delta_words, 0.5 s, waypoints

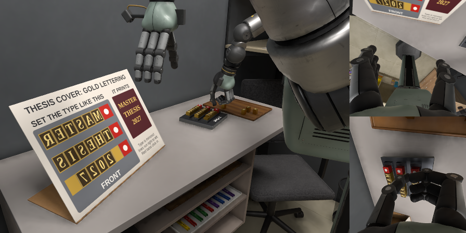R 184 392 1098, -26 95 17, 80 31 -51, 0, tips 0 0 146, 23 11 109, 0 11 108, -23 11 108. L -28 137 618, 0 100 0, 38 0 92, 126, tips 0 76 145, 23 -74 147, 0 -74 147, -23 -74 147. Base. Camera 1316, 0 39 92, 100 -1 0

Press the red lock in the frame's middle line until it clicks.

R left 28 down 8 away 19 tipaway 0t500500499i500500500m500500500r500500500 L left 1 down 1 away 1 B500500500
